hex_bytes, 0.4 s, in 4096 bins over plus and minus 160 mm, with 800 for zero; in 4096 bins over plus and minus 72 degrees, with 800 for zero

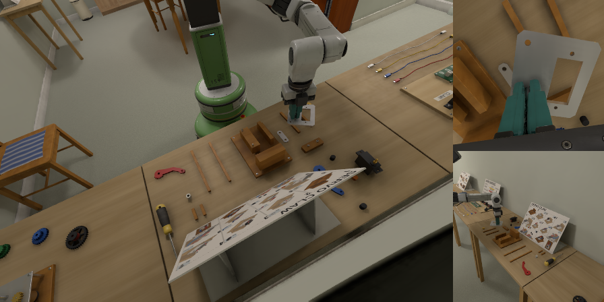R 161 545 520, 0 100 0, 100 0 10, 7. Base. Camera 648, -13 81 57, 99 15 0

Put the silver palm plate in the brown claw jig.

7C14ED779804803487FF5800800800
